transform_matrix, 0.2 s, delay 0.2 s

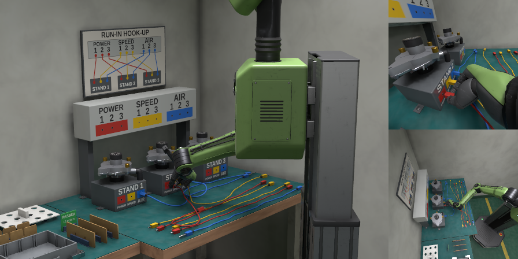R 345 -644 48, 52 -39 -76, -61 -79 -1, 1, tips 17 36 124, 16 59 126, 7 45 63, -10 43 56. Base. Camera 159 1549 733, 5 -98 -21, -100 -5 -1
matrix: 0.599 -0.607 0.522 0.345 -0.468 -0.795 -0.387 -0.644 0.649 -0.013 -0.760 0.048; gripper: 0.001; thumb: 0.017 0.036 0.124; index: 0.016 0.059 0.126; middle: 0.007 0.045 0.063; ring: -0.010 0.043 0.056
base: 0.000 0.000 0.000

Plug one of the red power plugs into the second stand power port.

matrix: 0.597 -0.609 0.523 0.348 -0.468 -0.793 -0.390 -0.647 0.652 -0.012 -0.758 0.048; gripper: 0.000; thumb: 0.018 0.053 0.118; index: 0.020 0.039 0.118; ring: -0.010 0.042 0.056
